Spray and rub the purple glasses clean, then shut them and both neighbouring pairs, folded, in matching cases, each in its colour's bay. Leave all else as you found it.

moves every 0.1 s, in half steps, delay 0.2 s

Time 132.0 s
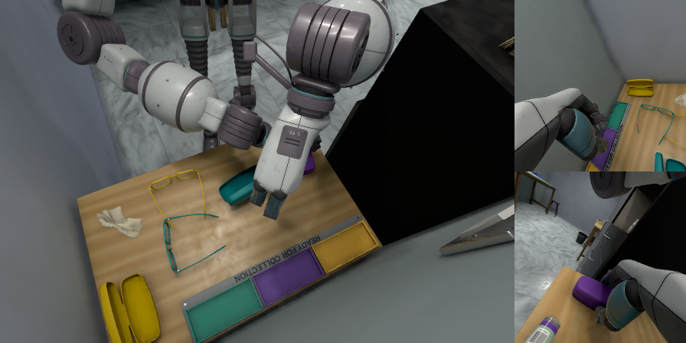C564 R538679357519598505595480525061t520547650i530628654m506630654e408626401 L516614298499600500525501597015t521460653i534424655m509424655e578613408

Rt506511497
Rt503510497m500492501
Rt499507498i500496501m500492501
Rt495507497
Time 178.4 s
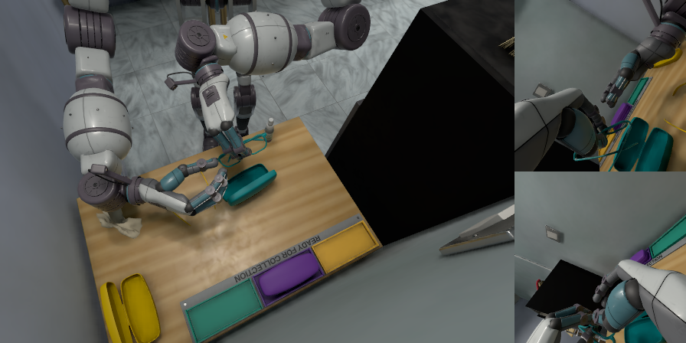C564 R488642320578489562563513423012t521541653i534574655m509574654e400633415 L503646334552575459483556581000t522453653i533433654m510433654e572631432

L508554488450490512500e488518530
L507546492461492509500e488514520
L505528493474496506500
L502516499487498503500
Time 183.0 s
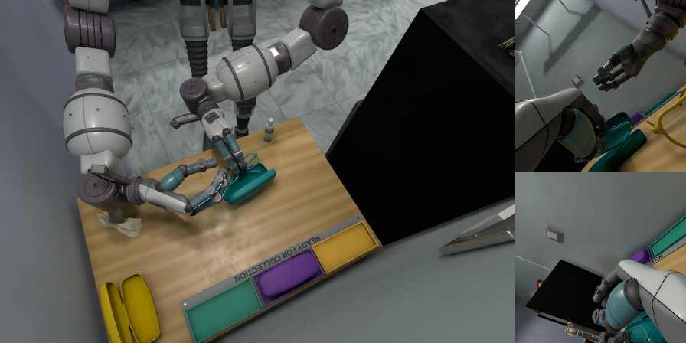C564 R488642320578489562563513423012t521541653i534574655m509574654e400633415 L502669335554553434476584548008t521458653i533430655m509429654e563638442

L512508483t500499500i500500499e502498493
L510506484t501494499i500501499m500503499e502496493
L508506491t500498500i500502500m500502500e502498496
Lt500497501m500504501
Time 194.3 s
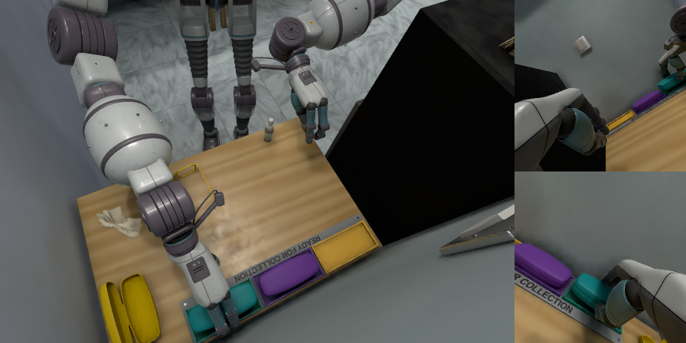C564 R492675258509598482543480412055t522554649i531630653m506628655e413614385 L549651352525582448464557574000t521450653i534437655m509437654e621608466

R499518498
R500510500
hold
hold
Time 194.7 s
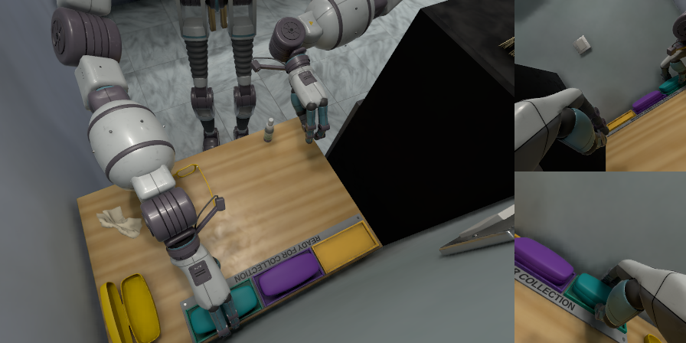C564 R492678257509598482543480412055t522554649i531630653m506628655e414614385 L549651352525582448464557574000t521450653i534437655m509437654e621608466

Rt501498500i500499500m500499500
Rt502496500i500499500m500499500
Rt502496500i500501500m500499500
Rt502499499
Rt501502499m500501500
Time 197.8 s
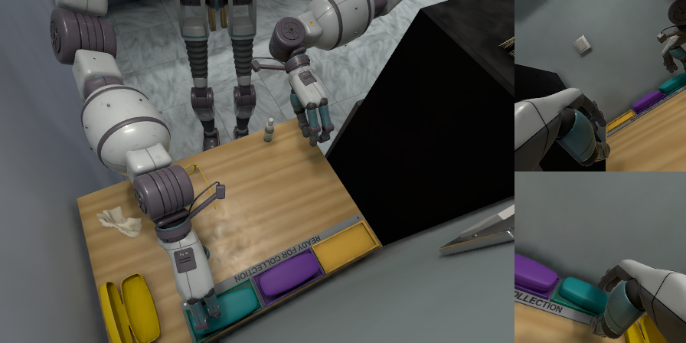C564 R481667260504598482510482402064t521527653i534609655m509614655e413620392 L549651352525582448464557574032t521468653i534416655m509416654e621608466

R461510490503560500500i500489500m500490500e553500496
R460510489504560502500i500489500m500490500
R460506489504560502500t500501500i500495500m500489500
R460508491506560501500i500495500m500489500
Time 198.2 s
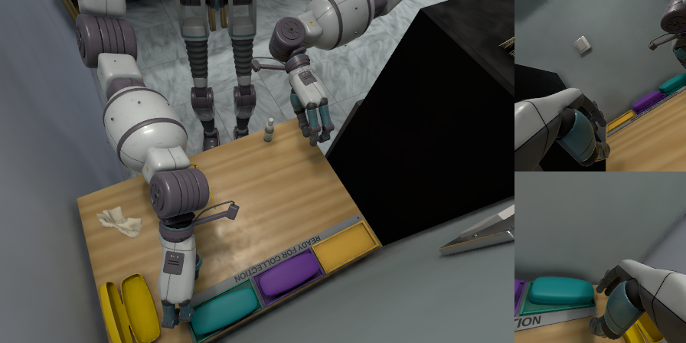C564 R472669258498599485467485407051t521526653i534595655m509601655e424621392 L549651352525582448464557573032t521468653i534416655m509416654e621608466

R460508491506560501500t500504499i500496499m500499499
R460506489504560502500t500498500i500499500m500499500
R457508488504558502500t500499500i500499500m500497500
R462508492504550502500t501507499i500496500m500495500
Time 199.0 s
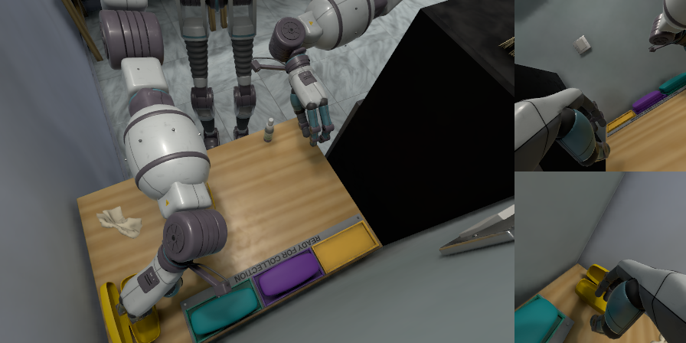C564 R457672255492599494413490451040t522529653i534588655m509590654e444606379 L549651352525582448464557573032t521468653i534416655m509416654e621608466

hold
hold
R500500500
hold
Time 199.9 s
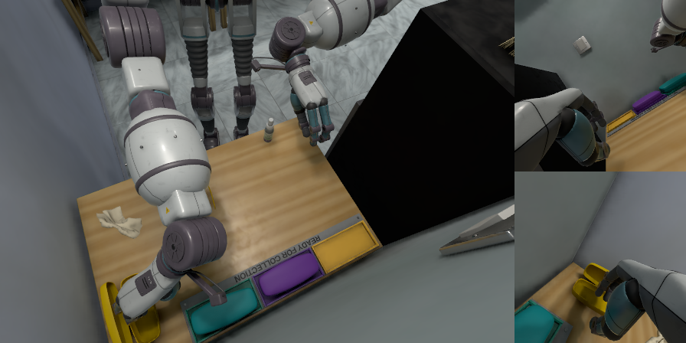C564 R455677255491599495412489453042t521526653i534589655m509589654e444604377 L549651352525582448464557574032t521468653i534416655m509416654e621608466

R516510507e504500502
R524504514e504504505
R528502516e498504504
R527500514e498504504
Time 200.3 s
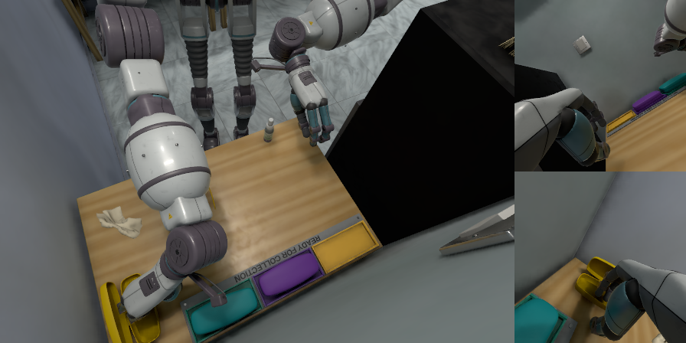C564 R458680256490599495412489453042t521526653i534589655m509589654e444603376 L549651352525582448464557573032t521468653i534416655m509416654e621608466

R526500513e505506506
R526502513e505504506
R527500514e498500501
R516486507e490500500
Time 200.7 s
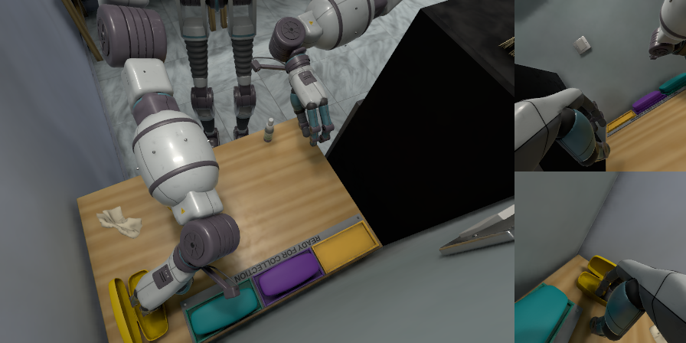C564 R463680259490599495412489453042t521526653i534589655m509589654e445604377 L549651352525582448464557574032t521468653i534416655m509416654e621608466

R499470498e483500498
R490458498e479502499
R493448498
R500460500
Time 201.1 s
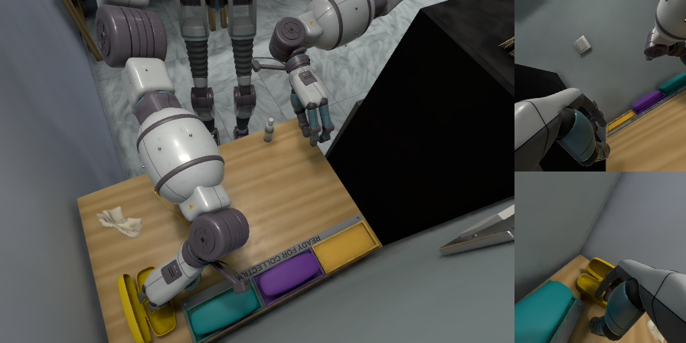C564 R465676260490599495412489453042t521526653i534589655m509589654e442605377 L549651352525582448464557574032t521468653i534416655m509416654e621608466

R500484500
hold
hold
hold
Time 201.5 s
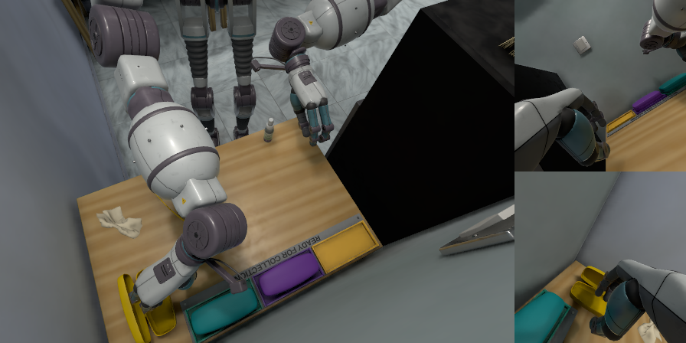C564 R465670260491599495412489453042t521526653i534589655m509589654e440605377 L549651352525582448464557574032t521468653i534416655m509416654e621608466

hold
R492484496499500498500
R481468489500500497500
R462454479503500495500
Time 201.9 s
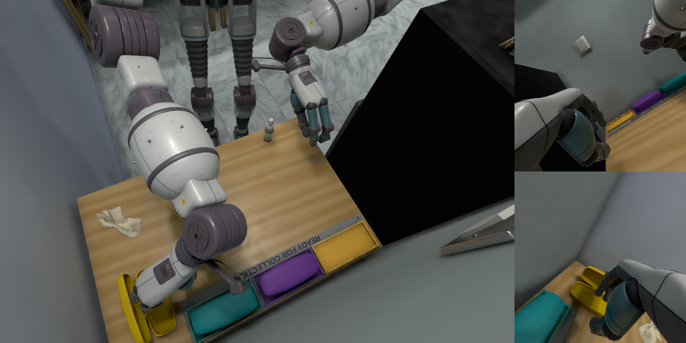C564 R464669259491599495412490453042t521526653i534589655m509589654e440605377 L549651352525582448464557574032t521468653i534416655m509416654e621608466

R446452471504500492500
R433460464505500491500
R429474462505500491500
R441486468504500492500
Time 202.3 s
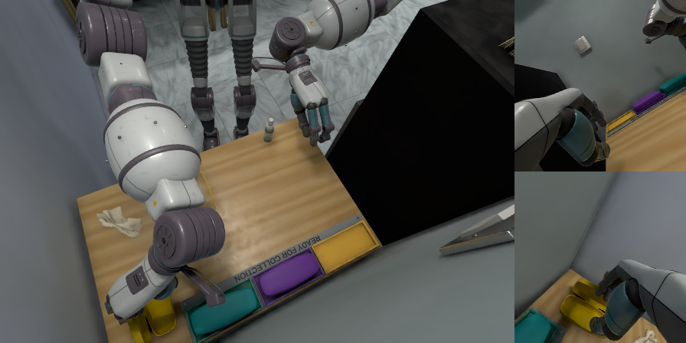C564 R454659254496600498412495453042t521526653i534589655m509589654e433601373 L549651352524582448464557574032t521468653i534416655m509416654e621608466

R458494477
R481498489500498497500
R493500498
hold
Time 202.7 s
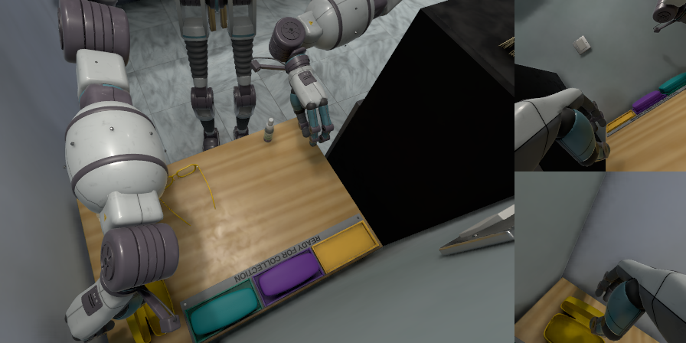C564 R445658249501600500412500452042t521526653i534589655m509589654e429598371 L549651352525582448464557574032t521468653i534416655m509416654e621608466

hold
hold
R500516500t500503500i500496500m500497500
R500532500501502502500t500504500i500495500m500495500
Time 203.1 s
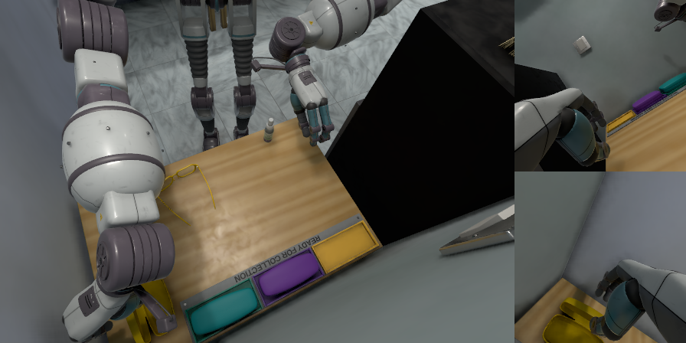C564 R445658249501600499412500452042t521527653i534589655m509589654e429598371 L549651352525582448464557573032t521468653i534416655m509416654e621608466

R501540502i500495500
R502530499t500503500i500495500m500495500
R500518500t500503500i500495500m500495500
Rt500503500i500495500m500495500
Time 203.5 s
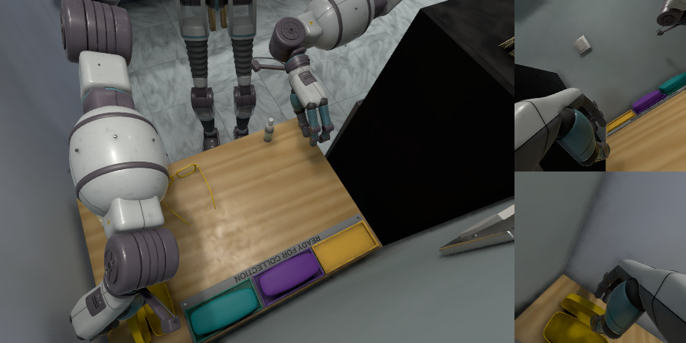C564 R444665249500600500412500453031t522531653i534582655m509583654e431598371 L549651352525582448464557574032t521468653i534416655m509416654e621608466

Rt500503500i500495500m500495500
Rt500504500i500495500m500495500
Ri500495500m500495500
Rt500504500i500494500m500495500
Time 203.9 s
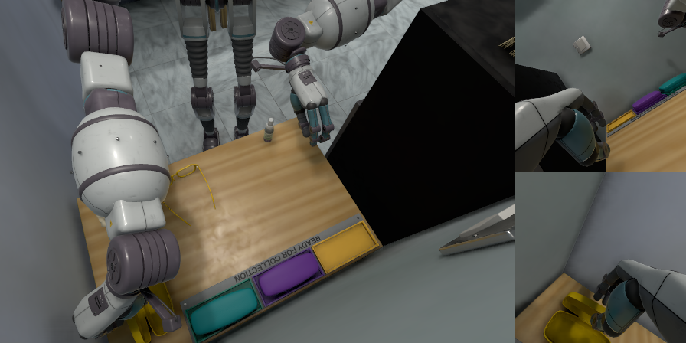C564 R444665249500600500412500453022t522534653i534577655m509577654e431598371 L549651352525582448464557573032t521468653i534416655m509416654e621608466

Rt500504500i500494500m500495500
Rt499501500i500499500m500495500
Rt500505499i499497499m500498499
Rt501514496i498493497m500496497
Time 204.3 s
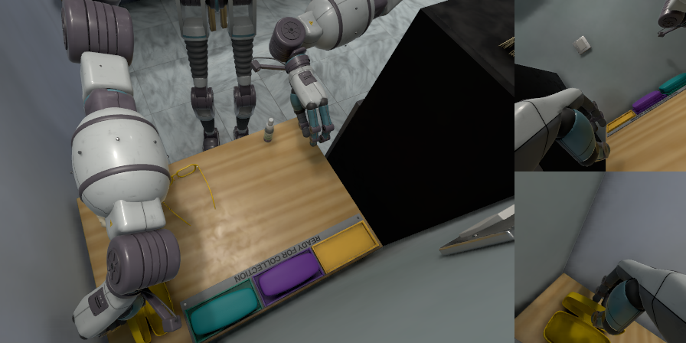C564 R444665249500600500412500453016t522536653i534572655m509572655e431598371 L549651352525582448464557574032t521468653i534416655m509416654e621608466

Rt502522493i498489496m499492495
Rt502523493i498489496m499491496
Rt502523493i498488496m499490496
Rt502519494m499490496
Ri498488496m499490496
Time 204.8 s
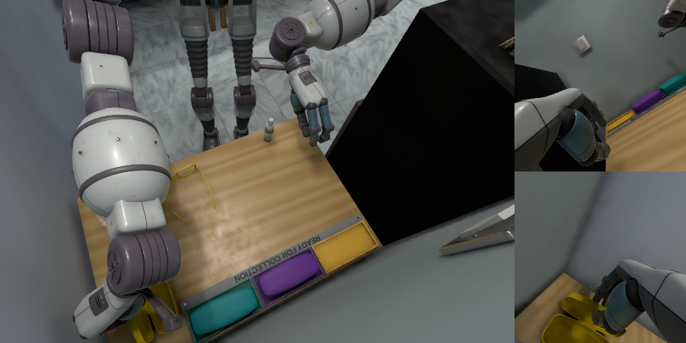C564 R445665249500600500412500453003t522546651i533569654m509570653e431598371 L549651352525582448464557573032t521468653i534416655m509416654e621608466

R500496500
R503474500
R505448503500494500500e477504503
R524434514500478500500e459522515
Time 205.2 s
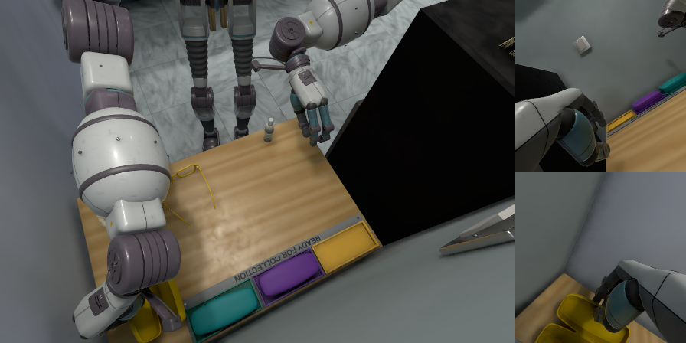C564 R445663249500600500412500453003t522545651i533568654m508569653e431598371 L549651352525582448464557574032t521468653i534416655m509416654e621608466

R542438530500460500500e450540530
R555454540502448499500e449546536
R557462539502442499500
R559476538502442499500
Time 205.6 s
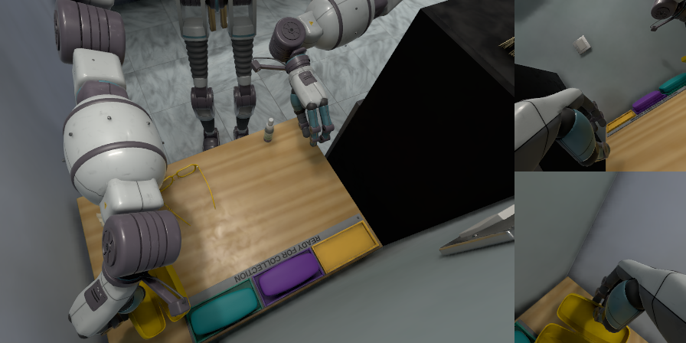C564 R452651254499600499426499432003t522545651i533568654m508569653e421605376 L549651352524582448464557574032t521468653i534416655m509416654e621608466

R559486538502442499500
R557488536502440499500
R556492537502440499500
R554496536502442499500e461508516
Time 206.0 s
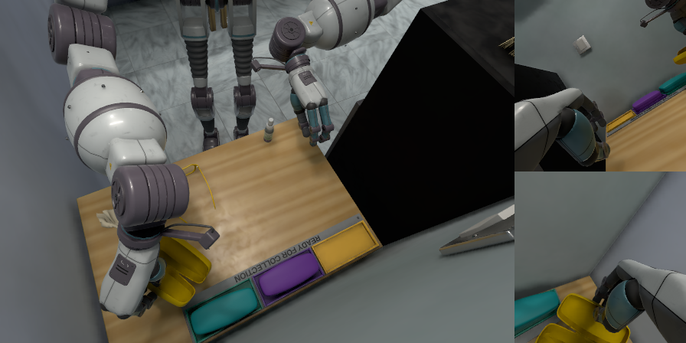C564 R463647261499600499456499410003t522545651i533568654m508569653e413611382 L549651352524582448464557574032t521468653i534416655m509416654e621608466

R557500536502442499500e463504512
R556502534500442497500
R557506536502440496500t500515495m500492496
R554508536502440499500
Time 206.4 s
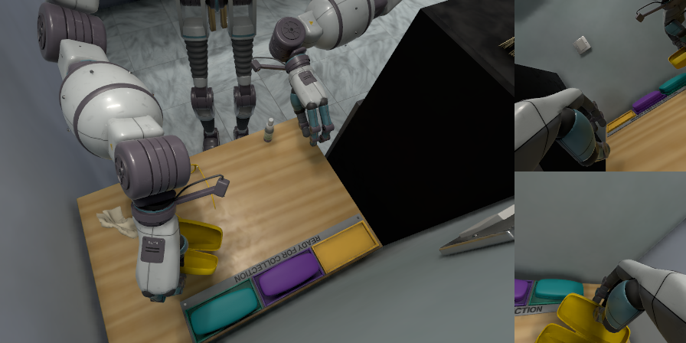C564 R475646269499600499498499400003t522545651i533568654m508569653e406612385 L549651352525582448464557574032t521468653i534416655m509416654e621608466

R556510534502442499500
R557518536502442499500
R557522536502442499500
R557530536503442497500
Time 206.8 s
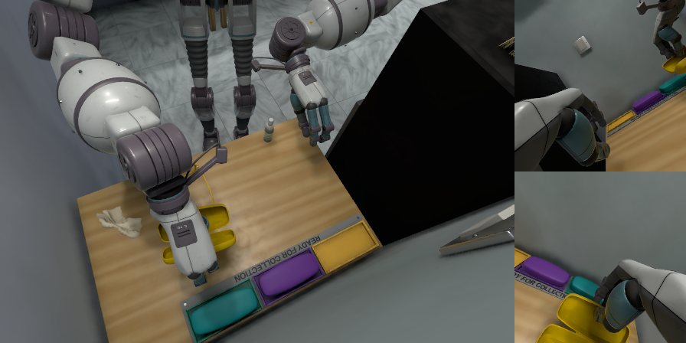C564 R487648277499600499540500408003t522545651i533568654m509569653e402612385 L549651352525582448464557573032t521468653i534416655m509416654e621608466

R557536536503442497500
R555548533502446499500
R547558529500454497500
R531554519502472499500
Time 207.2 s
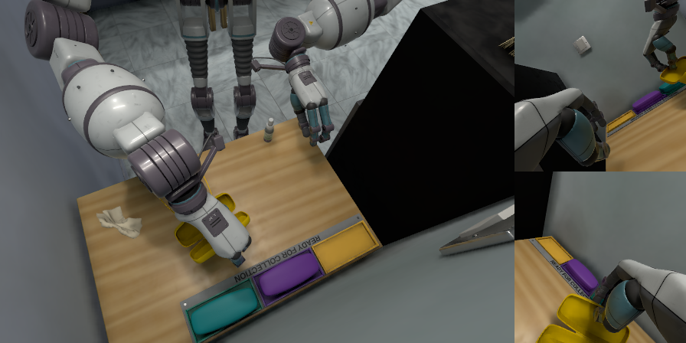C564 R500655285499600500574500433003t522545651i533568654m509569653e404611384 L549651352525582448464557574032t521468653i534416655m509416654e621608466

R513542507502488499500
R503522500
hold
hold
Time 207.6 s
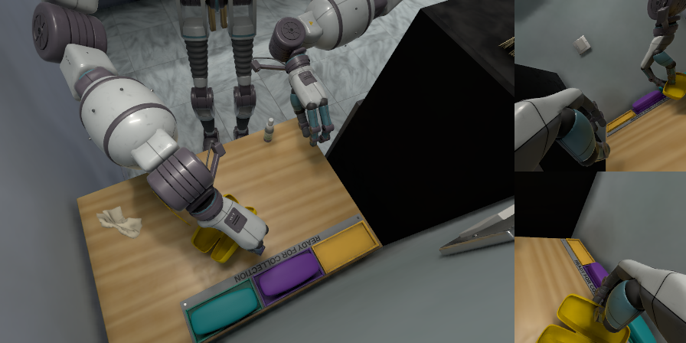C564 R505665288500600500585500447003t522545651i533568654m509569653e408612384 L549651352525582448464557574032t521468653i534416655m509416654e621608466

hold
hold
Rt500508498i499495498m500496498
R500498500t499500500i500499500m500499500
Rt500499500i500501500m500501500
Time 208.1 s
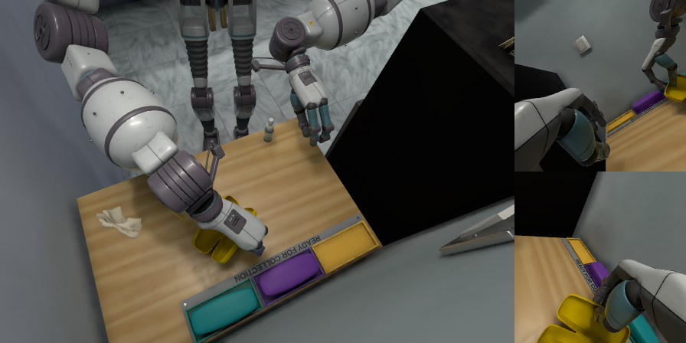C564 R505665288500600500585500447004t522544652i533568654m509569654e408612384 L549651352525582448464557574032t521468653i534416655m509416654e621608466

hold
Rt500500499i500501499m500501499
Ri500501500m500501500
Rt500497500i500505500m500505500
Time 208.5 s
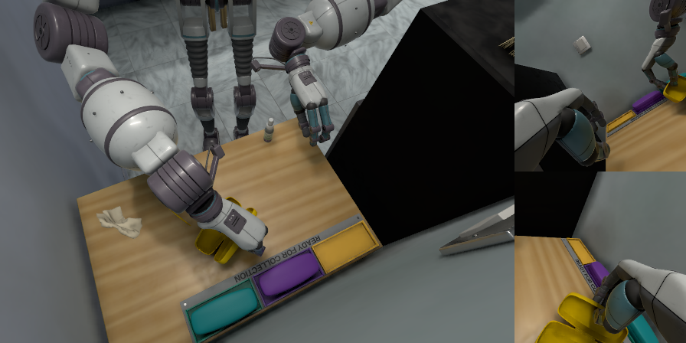C564 R505665288500600500585500447009t521541652i533570654m509571654e407612384 L549651352525582448464557574032t521468653i534416655m509416654e621608466

R500496500t500491500i500513500m500512500
R500484500t500485501i500515500m500514500
R500470500t500484501i500514500m500513501
R500462500t500492501i500507500m500507501
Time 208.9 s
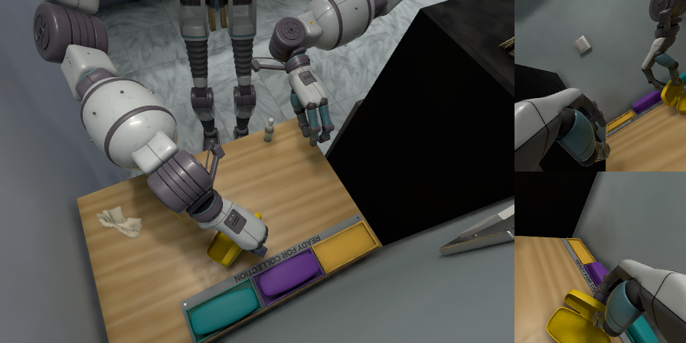C564 R505663288500600500585500447035t521529652i533585654m509584654e407612384 L549651352525582448464557574032t521468653i534416655m509416654e621608466

R500462500t500499500
R500474500t500503500
hold
hold
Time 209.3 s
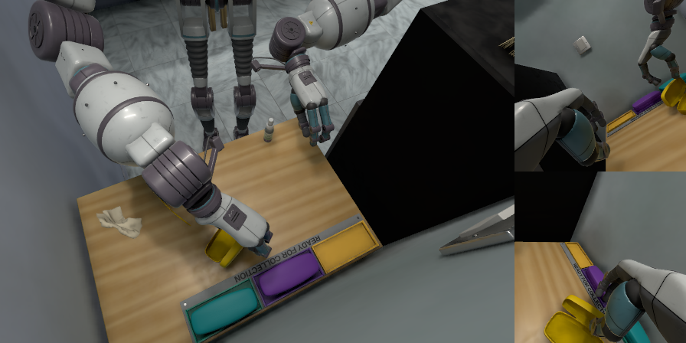C564 R505656288500600500585500447043t521526653i533589654m509589655e406610382 L549651352525582448464557573032t521468653i534416655m509416654e621608466

hold
hold
hold
R483504514499500496500t500503500i500497500m500496500 Lt500495500i499504500m500503500
R464508532498502488500t500504500i500496500m500495500 Lt500494500i499506500m500504500
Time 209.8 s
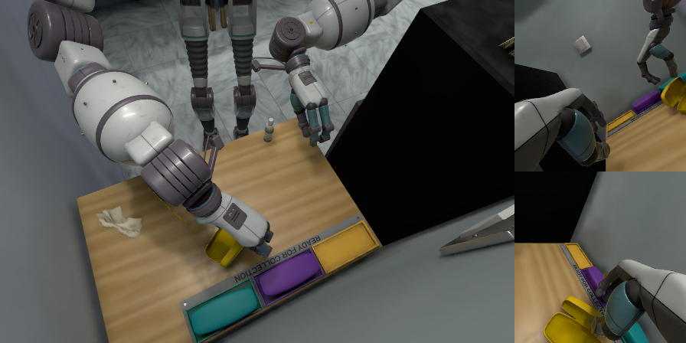C564 R505656288500600500585500447042t521527653i533589654m509589655e406610382 L549651352525582448464557574032t521468653i534416655m509416654e621608466

R439516552496504483500t500504500i500496500m500496500e412534563 Lt500494500i500506500m500504500
R423516564495508478500i500499500 Lt500495500i500506500m500505500
R417518572494512477500t501510498i500495499m500495498 Lt500496500i500506500m500504500
R418522577492514478500t500501500i500499500m501500500 Lt500496500i500506500m500505500
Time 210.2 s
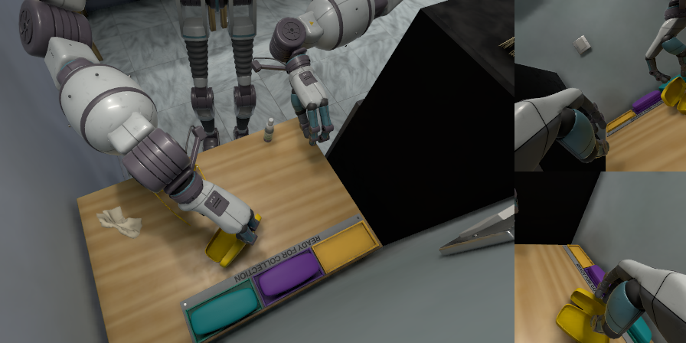C564 R495659297511599497582489444034t521531653i533585654m509584655e390616394 L549651352524582448464557574019t521462653i534423655m509421654e621608466

R418522577491516482500t500504500i500498500m500498500 Lt500495500i500506500m500505500
R419520575490520485500t499496501i500501501m500502501 Lt500495500i500506500m500505500
R419520575490522488500 Lt500495500i500506500m500505500
R421522577488522492500m500502500 Lt500495500i500505499m500505500
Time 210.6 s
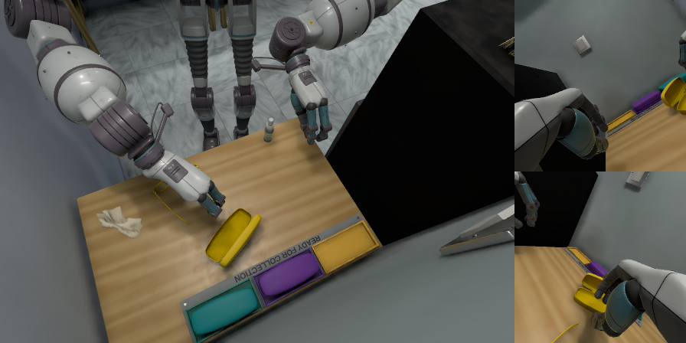C564 R476663315525596487571473435029t521534653i533584655m509583654e370623419 L549651352524582448464557574005t522455653i534432655m509428654e621608466

R422522576489524496500e454520634 Lt500495500m500505500
R428520573489524499500e471522633 Lt500495500m500505500
R442516559491518502500e485516609 Lt500496498i500502499m500502499
R459512541493512503500e493510577 Lt501484494i498508497m499507496
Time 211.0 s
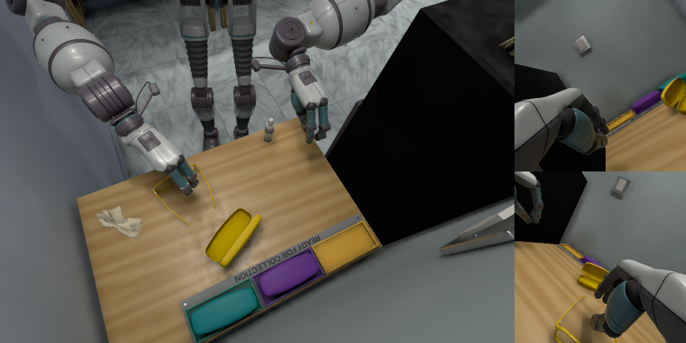C564 R460667330524594475558465427032t521532653i533584655m509584654e359627446 L549651352524582448464557574000t522450654i534435654m509434654e621608466

R479506519495508504500e499506540 Lt503471487i496514494m499512493
Re501504514 Lt503478491i497511496m499509496
Lt502486495i498507498m499505498
Lt501495498i500503499m499501500
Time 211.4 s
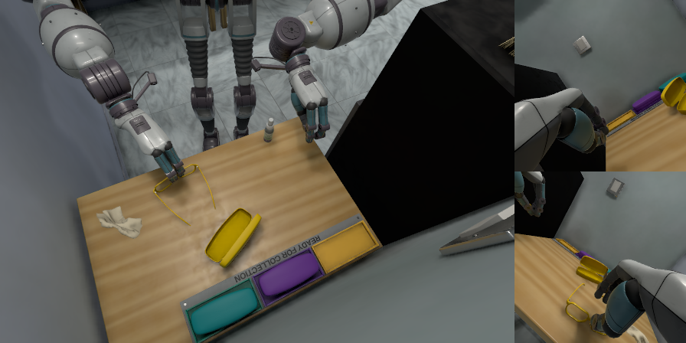C564 R456668334521593471556464425032t521532653i533584655m509584654e359628457 L549651352524582448464557574000t521446652i533436654m509436653e621608466

Lt500501500i501500500m500498501
Lt500501500m500498501
R499502498t500502500i500497500m500499500
R502514496t500505500i500494500m500495500
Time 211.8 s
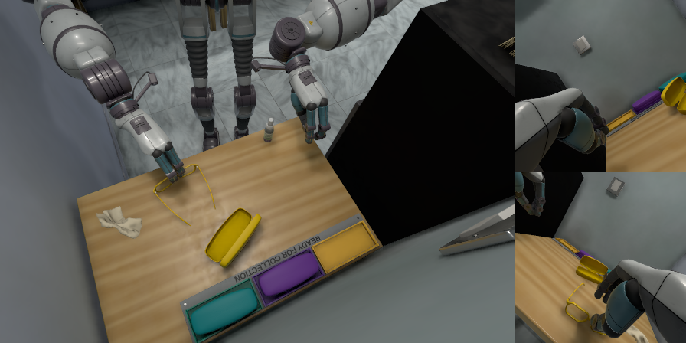C564 R456668334521593471556464425032t521532653i533584655m509584654e359628457 L549651352525582448464557574000t521448652i535436655m508435654e621608466

R503528495t500505500i500494500
R503536495502498499500t500504500i500494500m500495500 Li499501500
R500538497t500504500i500494500m500495500
R499534498500500500500t500504500i500494499m500495500 Lt500498500m500501500
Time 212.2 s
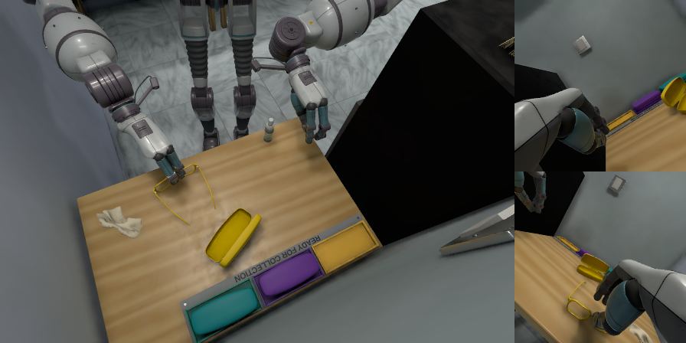C564 R457673333521594472556465425021t521537653i533577655m509579654e360629456 L549651352525582448464557574000t521448652i534436655m508434654e621608466

R500530503t500504500i500494499m500495500 Li499502499m501501500
R501518502t500504500i500495500m500495500
Rt500504500i500496500m500495500 Lt501498499
Rt500504500i500495500m500495500
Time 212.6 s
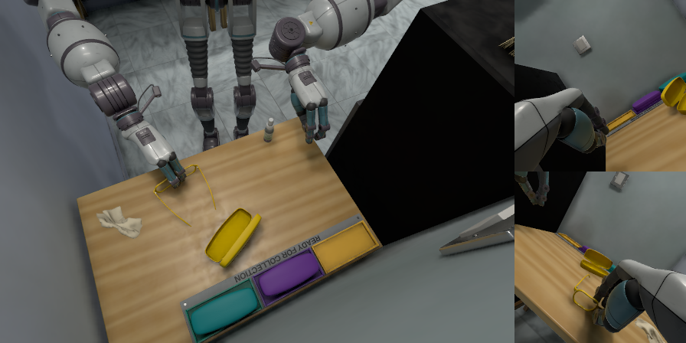C564 R457679333522594472556465425009t522542653i533570654m509573654e360629456 L549651352525582448464557574000t521448653i534436655m509435654e621608466

Rt500504500i500496500m500495500
Rt499500500i500499500m500495500
Rt501508497i499497498m500497498
Rt502517494i498493496m499495496
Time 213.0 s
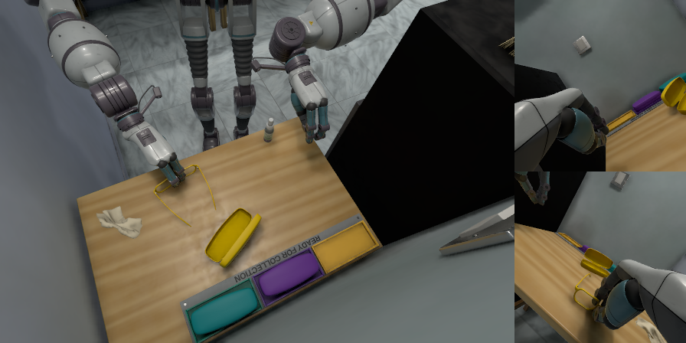C564 R457679332522594472556465425002t521544654i534566655m509567655e361629456 L549651352525582448464557573000t521448653i533436654m509435654e621608466

Rt503523491i498490496m499492495
hold
Rt502520493i497489496
hold
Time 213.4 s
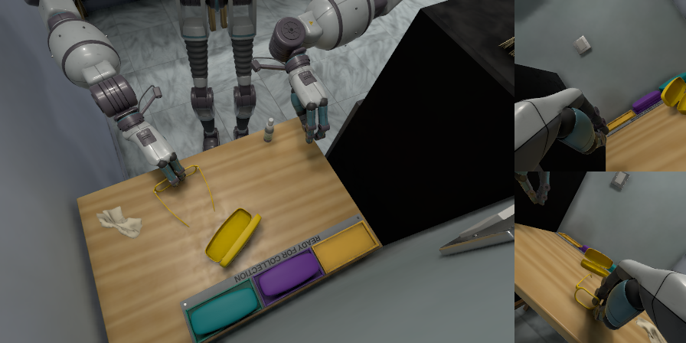C564 R457679333522593472556464425000t521547652i533566654m509566653e361629456 L549651352525582448464557574000t521448653i533436654m509435654e621608466

hold
R500474500 L486476496501500504500
R502448499498500501500 L471450490503500507500t501500500i500499500m500499500
R507428492493500508500 L455422482503498510500t500503500i500496500m500496500e481510461
R516428485487502516500 L444410478504498515500t500506500i500494500m500495500e473516447
R530430473476502527500 L436402472505498519500e461522436
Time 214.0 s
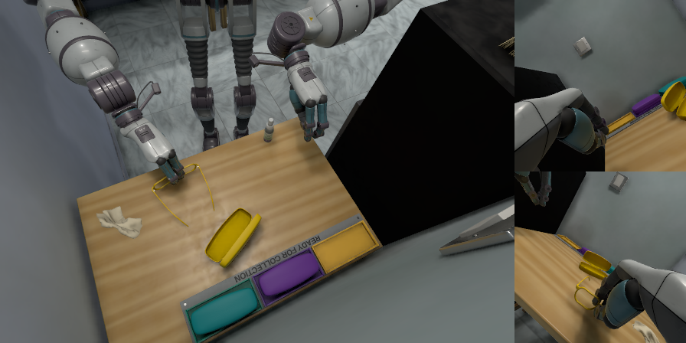C564 R457670332519593470557464426000t521548652i533566654m509566653e360629456 L544642350521584450461554574000t521449653i534435654m509433654e619609462

R539444469467504539500 L434408466508498522500e451526426
R542446463463504543500 L432410457509498527500e439526415
R542450463461504544500 L430416451510498528500t500501501e431526412
R540452463461504544500 L426424444509496531500e422524409
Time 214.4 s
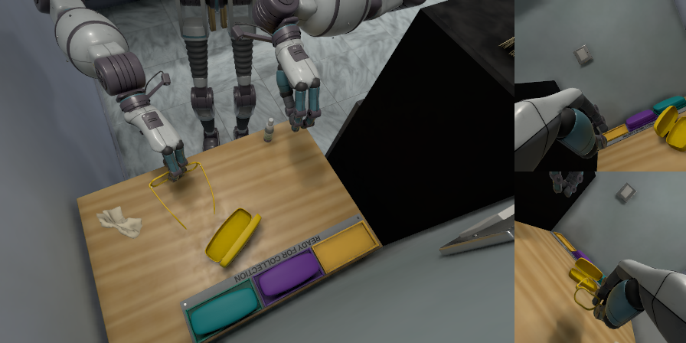C564 R463656325496587450564464432000t521548652i533566654m509566653e374637453 L529622344507589454452543576004t521454653i534430654m509430654e609614446

R540452463461504544500 L424428438509496534500e414518410
R538456464461502544500 L425438432512496537500e411516415
R540458463460502543500 L427446425511496540500e406512422
R540458463460502543500 L428454417511496542500e407510429
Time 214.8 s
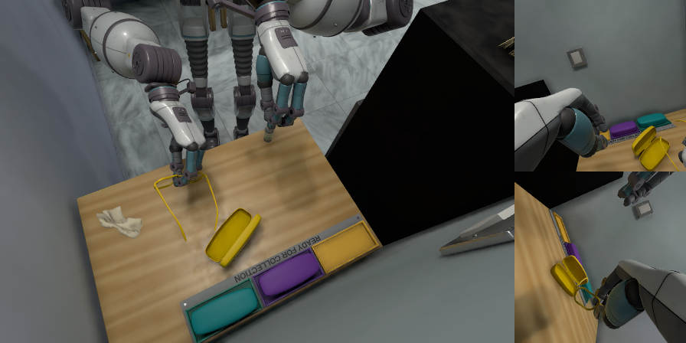C564 R470645316470564429574468440000t521548652i533566654m509566653e390642449 L512607331486591461441524577005t521455654i534430654m509430654e591619427

R538458461461504544500 L430462413512496544500e409506438
R537458460463504543500 L436474408514496546500e410504446
R535458461463502540500 L442478400512494547500e414500451
R528468467471502534500 L453490394512494547500e424496456
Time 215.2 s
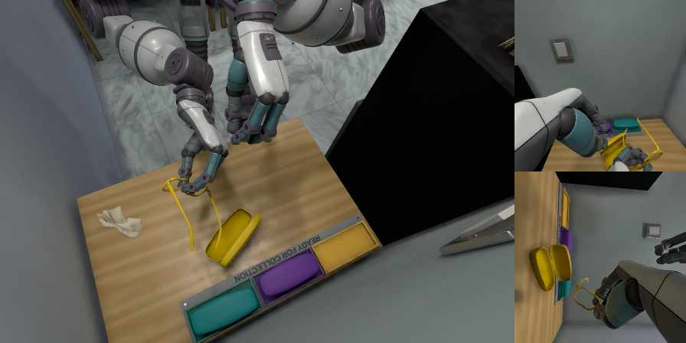C564 R476636308454534418580476445000t521548652i533566654m509566653e403645445 L498599316461587469436499577005t521455654i534430654m509430654e571620413

R521476475479500525500 L463494391511494542500e462476453
R512484486487500513500 L480498408508496532500e487470462
L496500431503496523500e504472473
L502506465501496514500e510486490
